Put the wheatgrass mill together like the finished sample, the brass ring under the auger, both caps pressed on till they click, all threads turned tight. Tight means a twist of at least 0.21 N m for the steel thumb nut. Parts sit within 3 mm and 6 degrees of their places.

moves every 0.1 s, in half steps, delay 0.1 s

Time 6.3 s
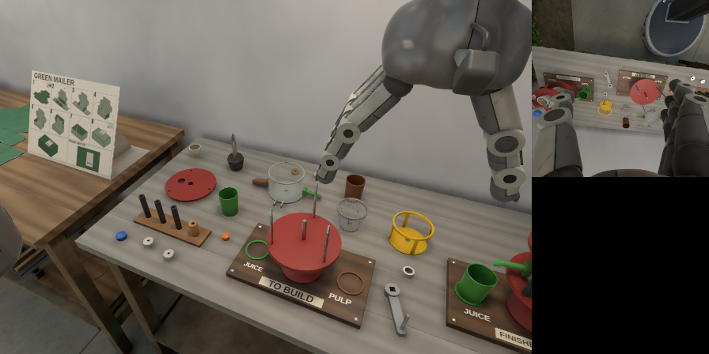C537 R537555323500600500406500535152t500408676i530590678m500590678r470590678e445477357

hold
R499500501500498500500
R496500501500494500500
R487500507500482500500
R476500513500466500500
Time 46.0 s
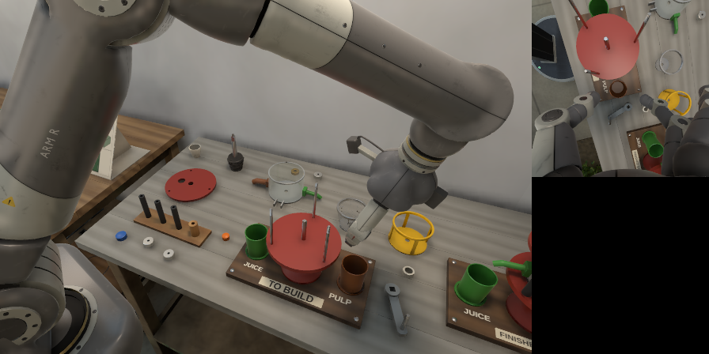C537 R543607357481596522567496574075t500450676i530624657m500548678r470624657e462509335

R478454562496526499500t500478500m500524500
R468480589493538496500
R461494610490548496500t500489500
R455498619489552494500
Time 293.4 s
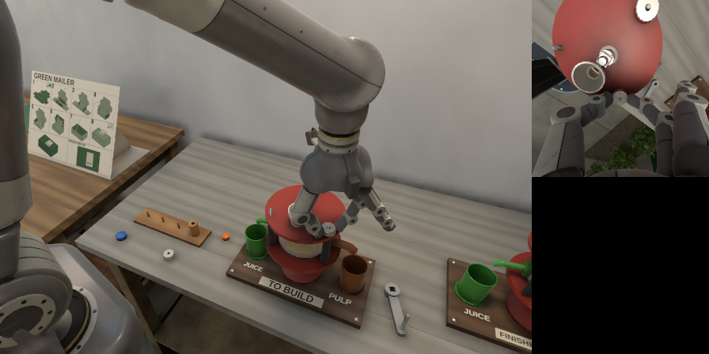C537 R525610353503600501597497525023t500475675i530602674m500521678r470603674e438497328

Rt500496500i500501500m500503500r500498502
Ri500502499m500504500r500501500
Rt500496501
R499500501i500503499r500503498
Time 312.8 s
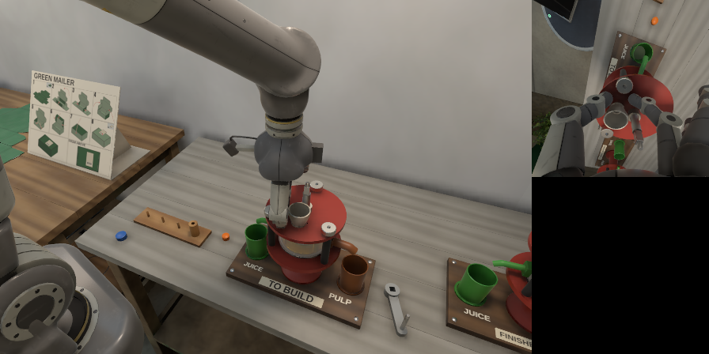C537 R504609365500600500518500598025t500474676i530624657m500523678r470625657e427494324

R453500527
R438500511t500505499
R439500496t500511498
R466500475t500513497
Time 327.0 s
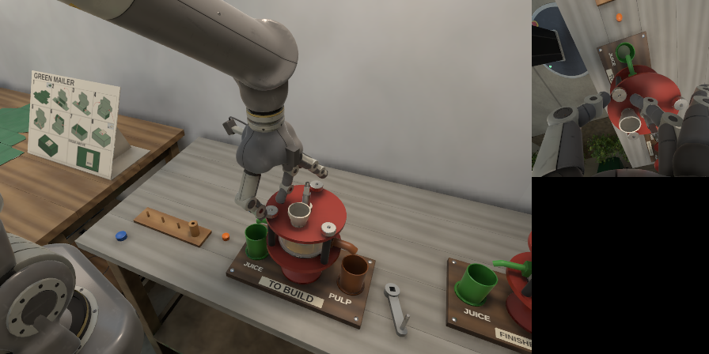C537 R498606366503600503571496571033t500471676i530623659m500527678r470624657e422493316

R465494524500508500500t500498500m500502500
R441500540500514500500
R420502553500518500500
R405512561501520499500
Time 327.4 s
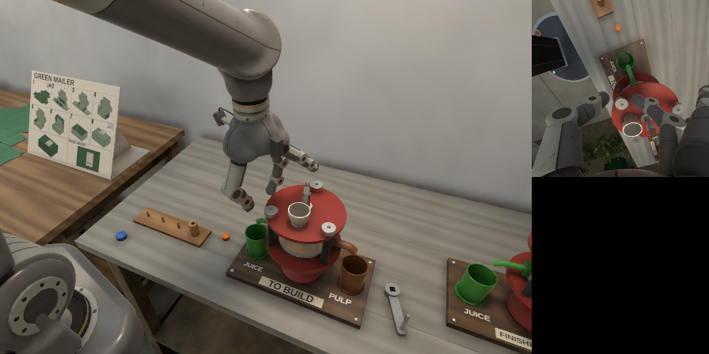C537 R490604372503600502575496566037t500469676i530625657m500529678r470624657e420492313

R400528564503520500500
R404546563501520501500
R407562560501520501500
R411574558501520501500
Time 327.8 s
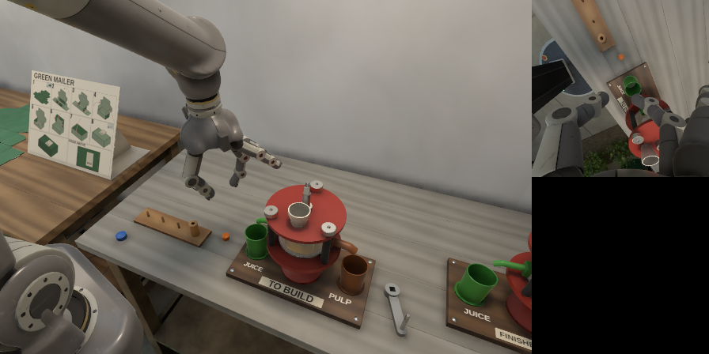C537 R467612387505600502585495552038t500469676i530625657m500529678r470624657e418492315

R417580553501518499500
R432586543503514500500
R452588531503510500500
R475578517501506501500
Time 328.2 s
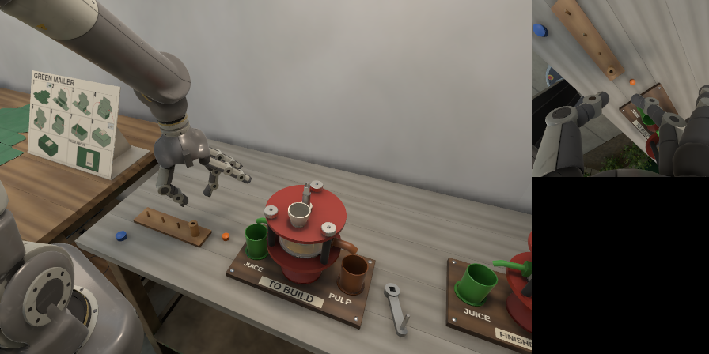C537 R451628397506600502591494542038t500468676i530625657m500529678r470624657e419494327

R490562507
R499540501
R501522499
hold
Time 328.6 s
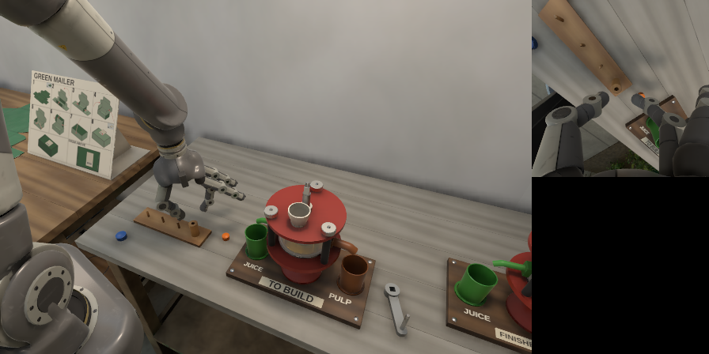C537 R448641399505600501592495539038t500468676i530625657m500529678r470624657e420497339

hold
hold
hold
R500506500
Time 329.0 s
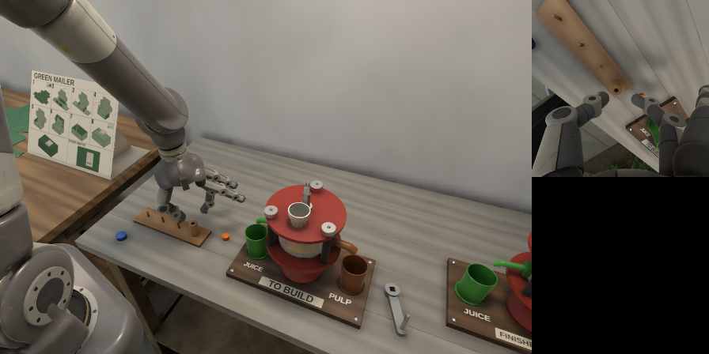C537 R448642399505600502592494539038t500468676i530625657m500529678r470624657e420497340

R496514499
R494524497
R494534497
R496540499
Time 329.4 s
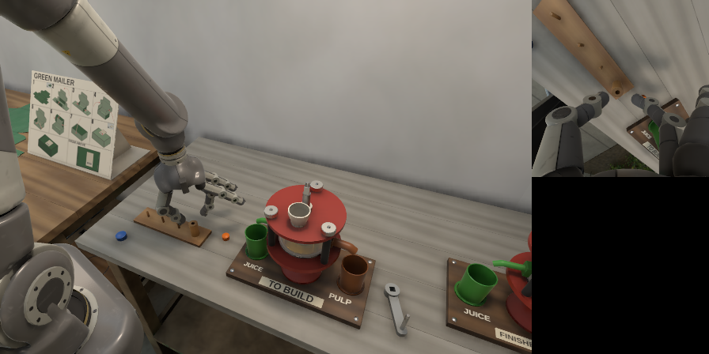C537 R447645399505600502592494539038t500468676i530625657m500529678r470624657e421498342

R499538499
R500528500
R501516499
R501506499
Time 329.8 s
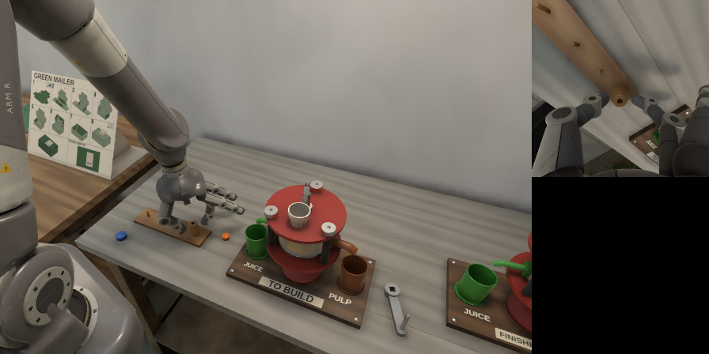C537 R447654399505600502592495539038t500468676i530625657m500529678r470624657e422501349

hold
R500500500
Rt500504500m500496500
Rm500495500
Rt500505500
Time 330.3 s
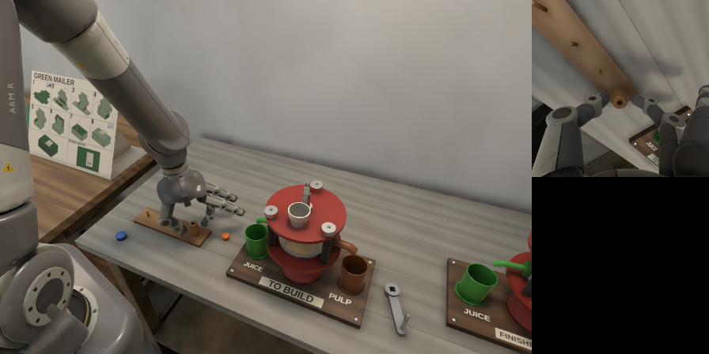C537 R447654399505600502592494539034t500470676i530625657m500528678r470624657e422501349

Rt500504500m500495500
Rt500504500m500495500
Rt500504500m500495500
Rt500504500m500495500
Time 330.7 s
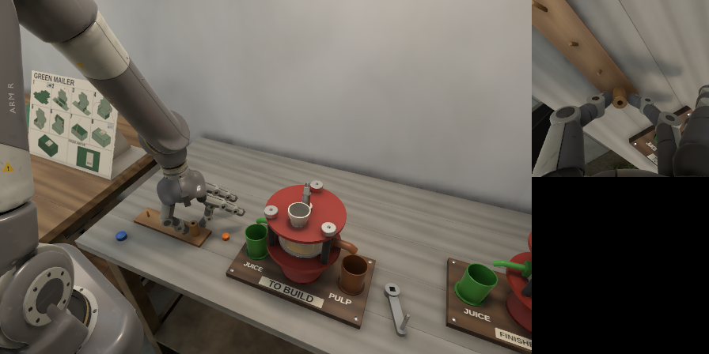C537 R447654399505600502592494539024t500475676i530625657m500522678r470624657e422501349

Rt500504500m500495500
Rt500504499i500498501m500493498r500499501
Rt500508497i500493506m500486494r500493506
Rt500512495i500493506m500480491
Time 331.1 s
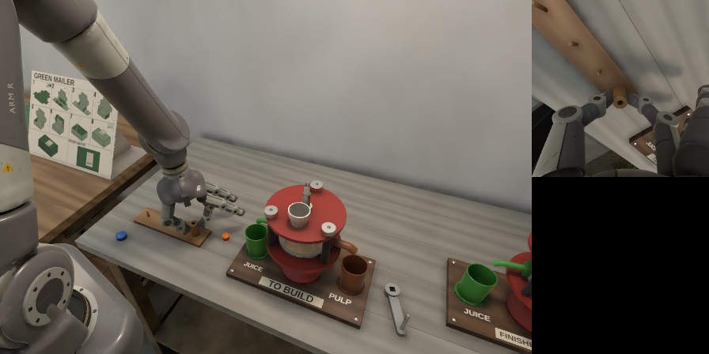C537 R447654399505600502592494539020t500477676i530623658m500520678r470624658e422501349

Rt500512495i500492506r500492506
Rt500513495i500492506m500480492r500492506
Ri500492506r500492506
Ri500492505r500492505
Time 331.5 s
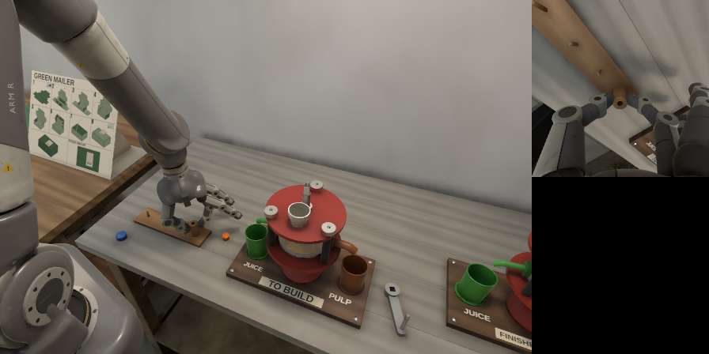C537 R447654399505600502592494539017t500478675i530612667m500518677r470613666e422501349

Ri500492505r500492505
R500492500i500492505r500492505
R500480500i500492505r500492505
R500452500i500492504r500492504
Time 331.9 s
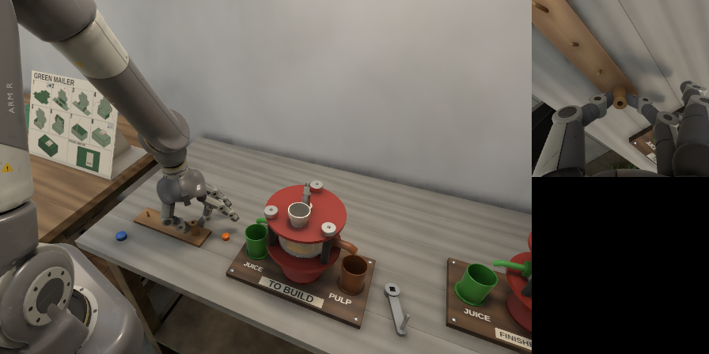C537 R447653399505600502592494539017t500478675i530604672m500518677r470604672e422501349

R501424499
R508406494
R521398487i500497501r500497501
R544396476
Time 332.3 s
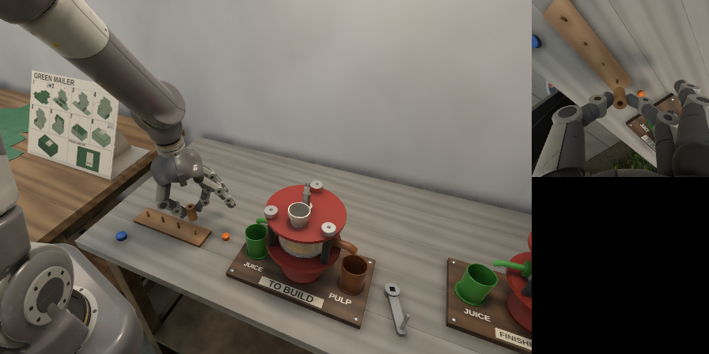C537 R448636398505600503592494539017t500478675i530597675m500518677r470597675e420496335

R565400463
R580406456
R586410453
R589414450
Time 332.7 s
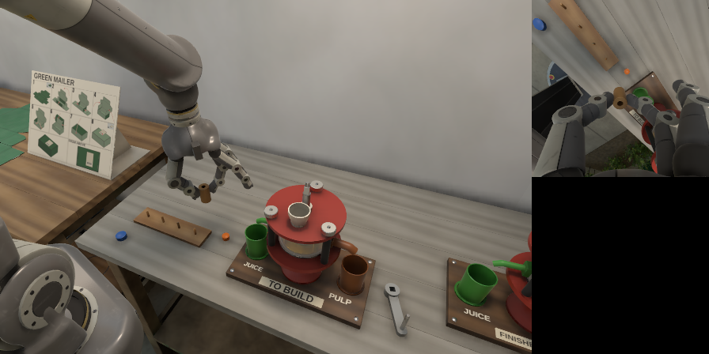C537 R465612388505600503592494539017t500478675i530595676m500518677r470595676e418492313

R590414449
R590414449
R592416450
R597426447
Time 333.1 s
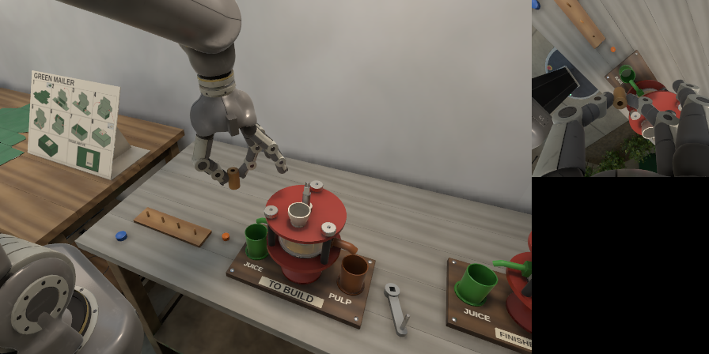C537 R482595378505600503592494539017t500478675i530595676m500518677r470595676e417492308

R603442442
R609466439
R609486439
R609504439
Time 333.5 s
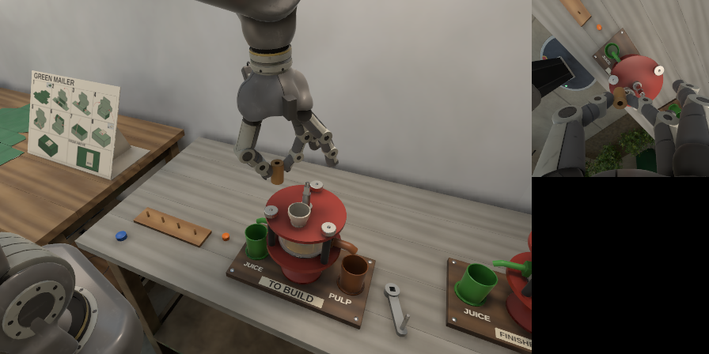C537 R504584366505600503592495539017t500478675i530595676m500518677r470595676e419492311

R609516439
R606536439e557516568
R603554442
R599568446
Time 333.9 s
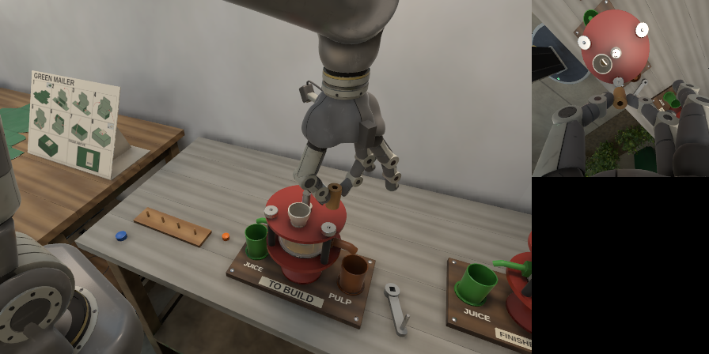C537 R530592351504600502592495540017t500478675i530595676m500518677r470595676e435496328

R595578445
R593582446
R592582447
R585584452
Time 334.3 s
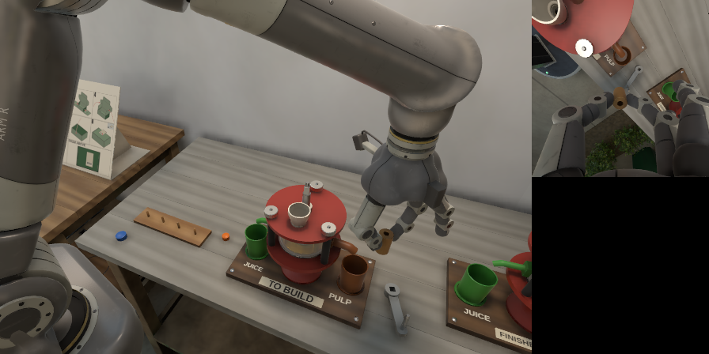C537 R549607340504600502592496539017t500478675i530595676m500518677r470595676e450503337

R575590459
R554592472
R530590484
R510578496
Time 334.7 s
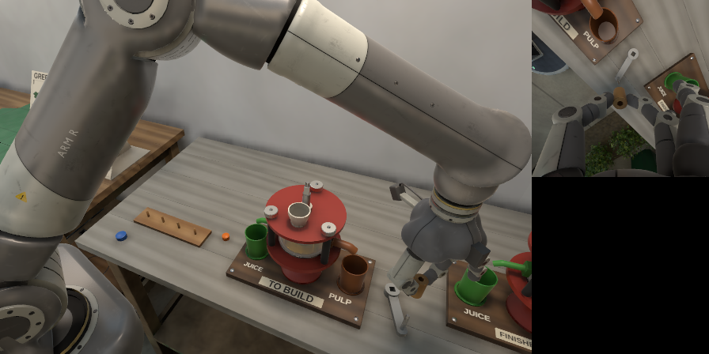C537 R563626332504600502592496540017t500478675i530595676m500518677r470595676e469515340

R500562500
R499538504
R499520501
hold
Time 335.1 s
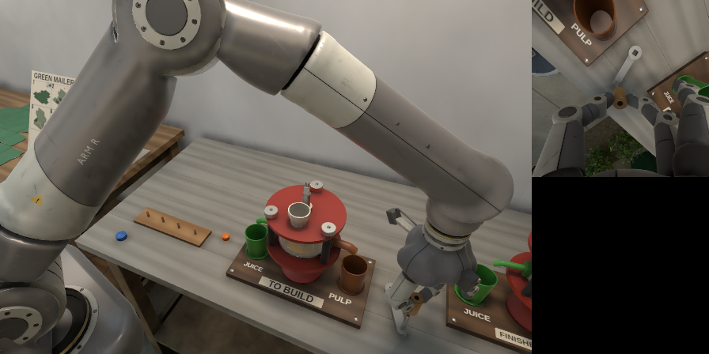C537 R564638332505600502592495539017t500478675i530595676m500518677r470595676e475520341

hold
hold
R499502501
R497504497500502503500
R497506497e504508507
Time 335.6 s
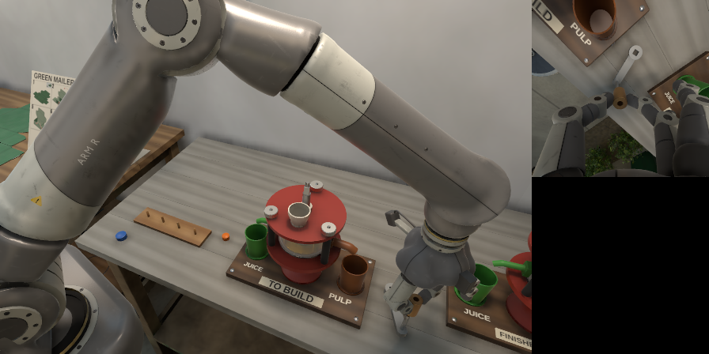C537 R564638332505600502592494539017t500478675i530595676m500518677r470595676e475520341

R500506497
R497506500
R497506500
R500506500
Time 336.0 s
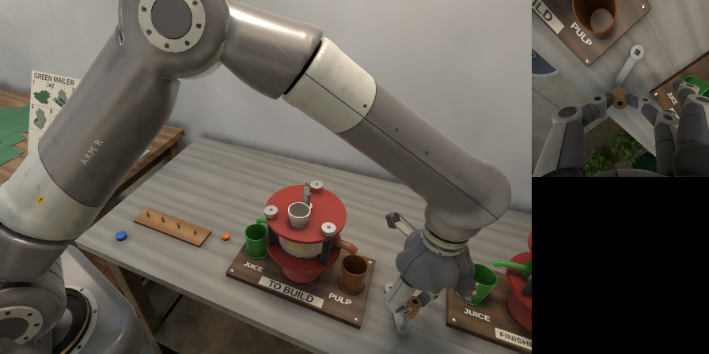C537 R563640331504600502592496539017t500478675i530595676m500518677r470595676e476522342

R501508501
R500508500
R500508500
R500508500
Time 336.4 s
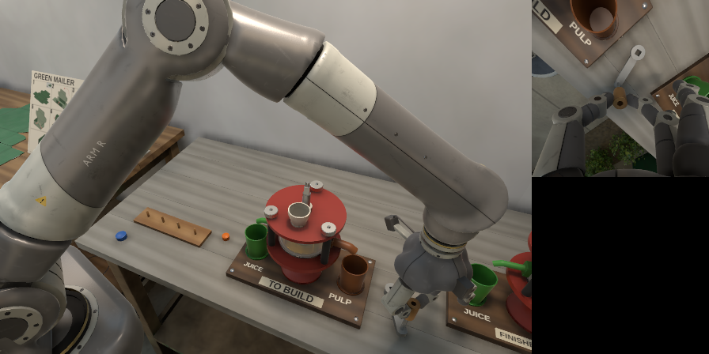C537 R563642331504600502592496539017t500478675i530595676m500518677r470595676e476522342

R500508500
R500510500
R500510500
R500510500
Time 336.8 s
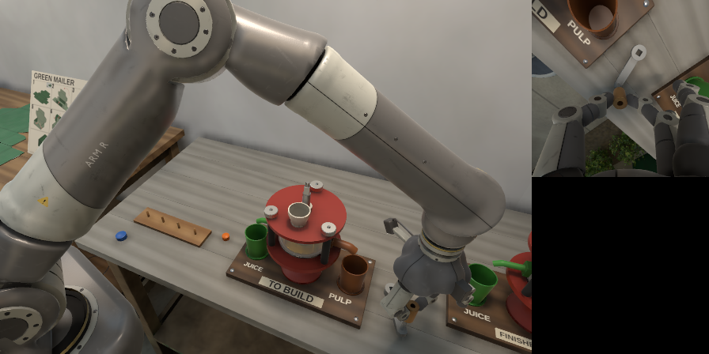C537 R563643331504600502592496539017t500478675i530595676m500518677r470595676e477523342

R500510500
R500510500
R500510500
R499510499
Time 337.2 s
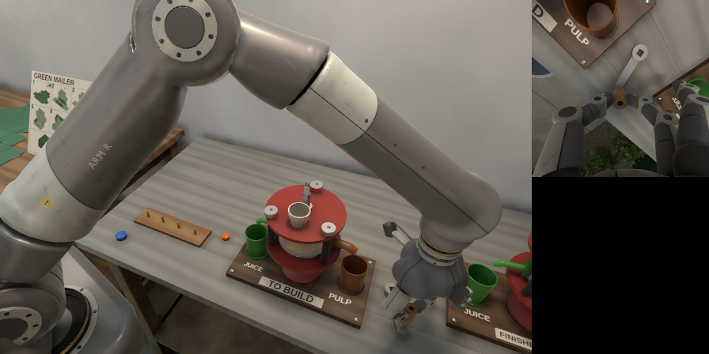C537 R563646331504600502592496539017t500478675i530595676m500518677r470595676e478524342

R499510499
R500508500
R501508501
R501510501
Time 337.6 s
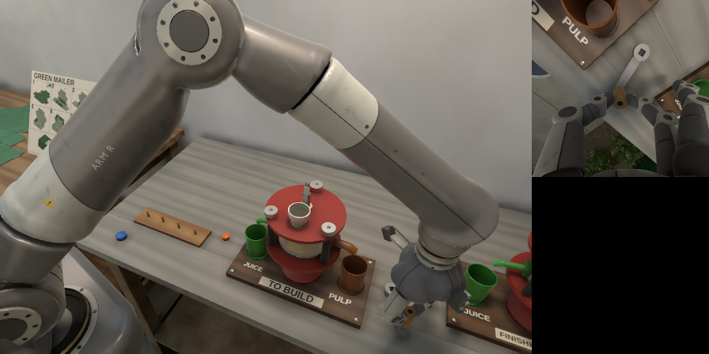C537 R563648331504600502592496539017t500478675i530595676m500518677r470595676e479525342

R500510500
R500510500
R499510501
R499510501
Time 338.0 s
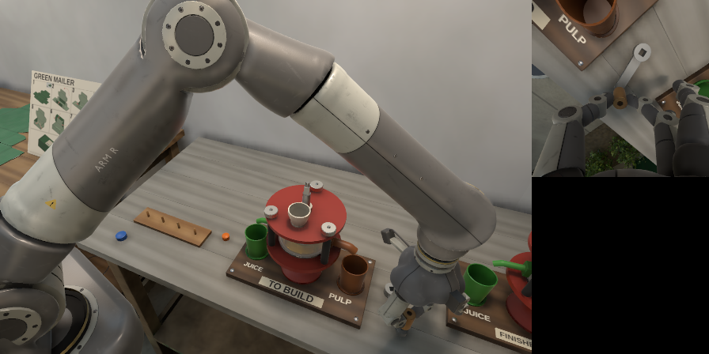C537 R563650331504600502592496539017t500478675i530595676m500518677r470595676e480526342

R500510500
R500510500
R500510500
R499506499t500507498m500490497
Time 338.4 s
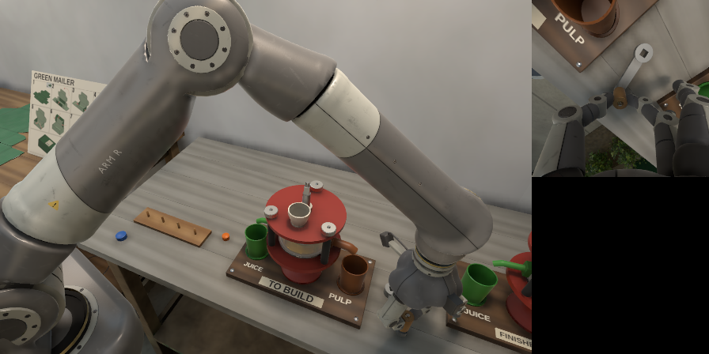C537 R563653331504600502592496539017t500478675i530595676m500518677r470595676e481527343

Rt500499500m500499500
R500500500t500498500m500501500
Rt500497500m500502500
Rt500497500m500503500
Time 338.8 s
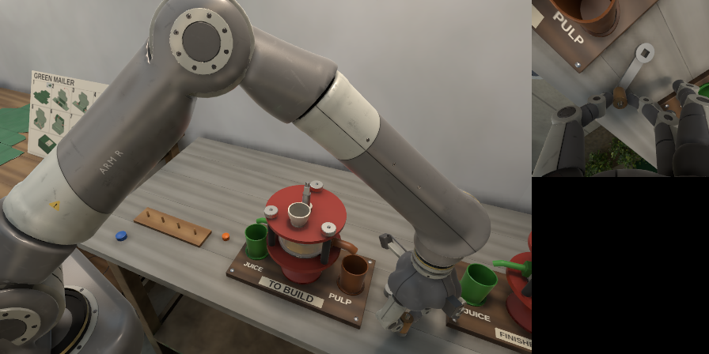C537 R563653331504600502592496539021t500476676i530595676m500520678r470595676e481527343

Rt500495500i500509496m500507500r500508496
Rt500496500i500517491m500506500r500517491
Ri500517490r500517490
Ri500516489r500516489
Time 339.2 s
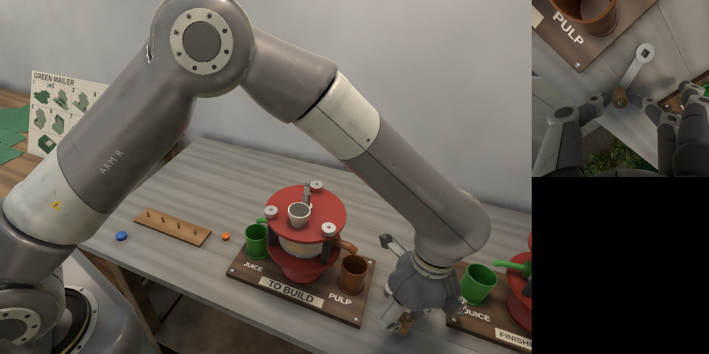C537 R563653331504600502592496539032t500471676i530606670m500526678r470607670e481527343

Ri500514489m500501500r500514490
Ri500511492
Ri500507495r500506495
Rr500502498
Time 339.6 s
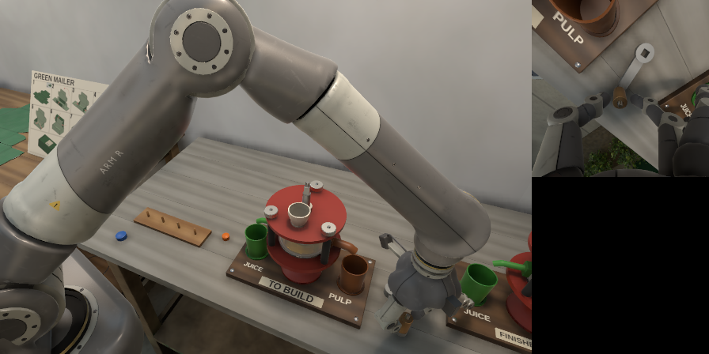C537 R563653331504600502592496539033t500471676i530623658m500527678r470623659e481527343

hold
Rr500504496
Ri500502498
Ri500502498
R500496500
R500488500
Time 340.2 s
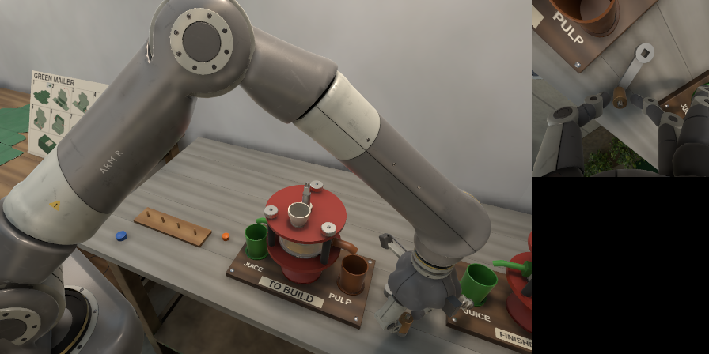C537 R563653331504600502592496539033t500471676i530623659m500527678r470622660e481527343

R500466500i500503497
R500436500
R494412503t500501500i500502498m500497499r500503497
R484398510499496501500t500505499i500500499m500491498r500501499
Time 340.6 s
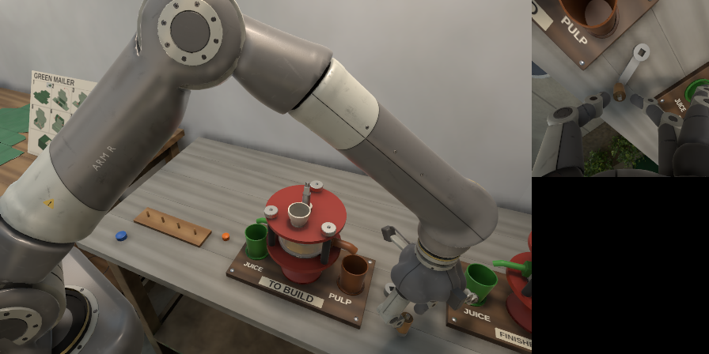C537 R563646331504600502592495539033t500471676i530623659m500527678r470622660e478524342

R468394521499494501500t500501500i500502498m500497500r500503497
R448396538500490500500t500506499i500501499m500492498r500501499
R429402551499486501500t500499501i500505496m500504501r500505496e414442496
R420408555500484503500m500504501e411446490
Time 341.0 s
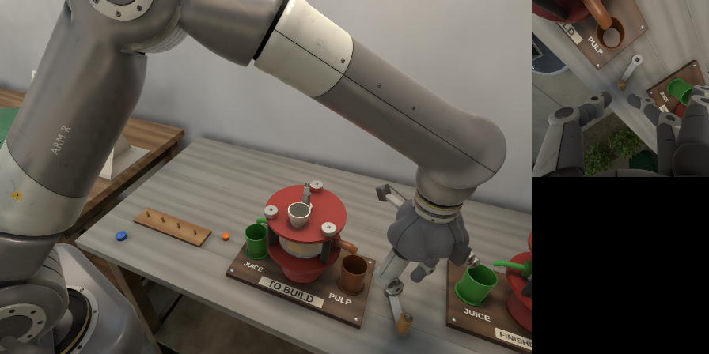C537 R556623336505600502590495543025t500473675i530620661m500522677r470620661e464512339

R415412560500484503500r500504496
R414414558499484501500i500504497
R414414561497482503500
R413418562499482504500
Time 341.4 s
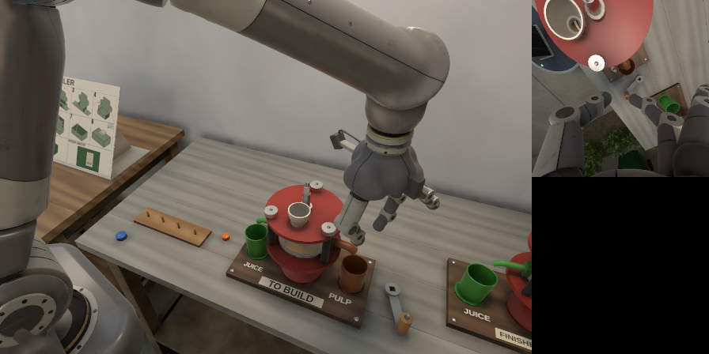C537 R536601350505600503584495555029t500473676i530624658m500525678r470624657e439498332

R410430565500482503500i500501499
R401448568500480503500
R397474572499480504500
R396498574499480504500
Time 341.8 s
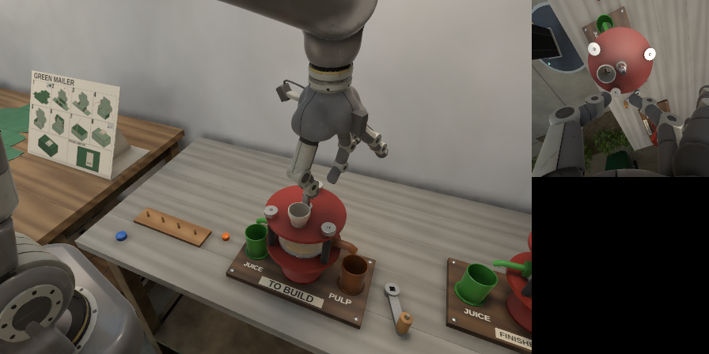C537 R515587364504600503575495566030t500472676i530625657m500525678r470625657e426493320

R398522574499480501500
R398544571499480501500
R401562568500480503500
R408574564501482501500
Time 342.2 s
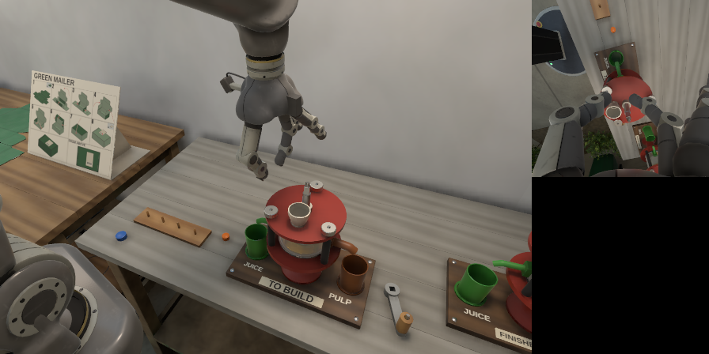C537 R493593380503600502564497577030t500472676i530625657m500525678r470625657e421493317

R414580561501482501500
R415586560501484501500
R429590551501486501500
R449592534501490501500
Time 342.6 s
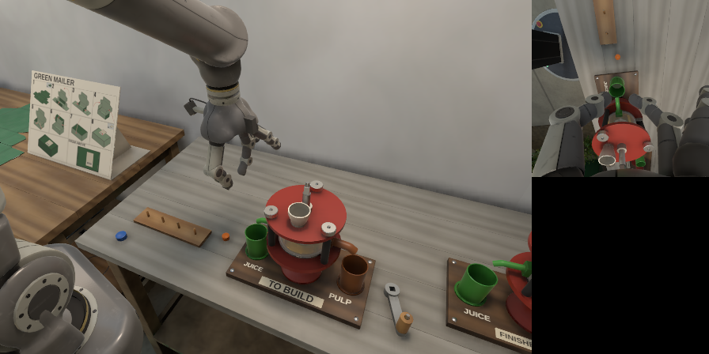C537 R474612393502600502554497584030t500472676i530625657m500525678r470625657e422494325

R472594520
R490594507
R499594501
R501592499
